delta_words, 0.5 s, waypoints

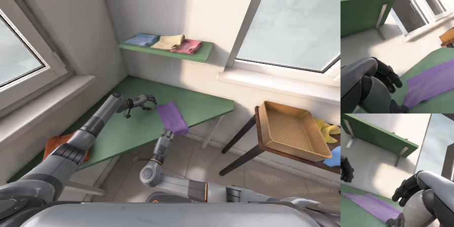R -33 572 314, 11 59 80, 45 -75 49, 35, tips 17 21 124, 26 72 125, 6 73 125, -15 72 121. L -125 573 544, 58 78 24, -64 62 -46, 34, tips 17 -22 123, 26 -72 124, 6 -72 125, -15 -73 121. Base. Head 0 50. Camera 1398, 0 77 64, 100 0 0

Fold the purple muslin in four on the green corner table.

R left 12 up 7 near 5 open 1t500500500i500500500m500500500r500499501 L left 13 up 6 near 6 tipaway 0 open 1i500500500m500500500r500500500 B501500500
